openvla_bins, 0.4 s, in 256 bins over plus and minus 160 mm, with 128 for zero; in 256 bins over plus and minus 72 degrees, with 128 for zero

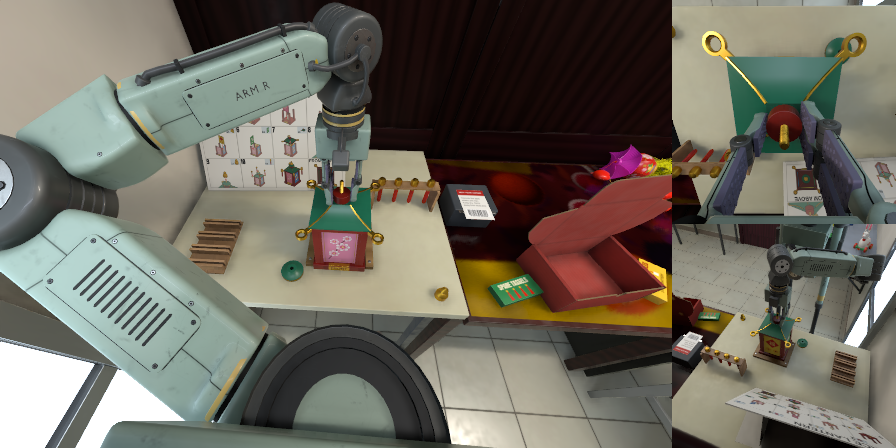R 12 -65 487, 0 63 77, -100 -5 4, 34. Base. Camera 547, 0 -63 -78

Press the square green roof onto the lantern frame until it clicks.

127 131 132 128 128 128 32 128 128 128
